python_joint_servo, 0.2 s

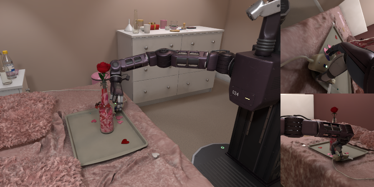R joints 92 48 -110 40 148 -74 -111, 586 -342 32, 26 4 -97, 6 100 5, 71, tips 12 -3 105, 20 81 106, 5 82 106, -9 35 51, -18 34 47. Torso joints 335. Camera 861 525 514, -39 -82 -42, -91 42 1
arm.servo_j([1.605, 0.839, -1.913, 0.700, 2.584, -1.299, -1.937])
arm.gripper.move(0.071)
arm.move_thumb(0.012, -0.003, 0.105)
arm.move_index(0.020, 0.081, 0.106)
arm.move_middle(0.005, 0.082, 0.106)
arm.move_ring(-0.009, 0.035, 0.051)
arm.move_little(-0.018, 0.034, 0.047)
torso.move(0.335)

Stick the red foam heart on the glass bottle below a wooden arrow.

arm.servo_j([1.606, 0.841, -1.913, 0.702, 2.584, -1.299, -1.937])
arm.move_thumb(0.013, -0.002, 0.105)
arm.move_middle(0.005, 0.081, 0.106)
arm.move_ring(-0.009, 0.034, 0.055)
arm.move_little(-0.018, 0.033, 0.049)
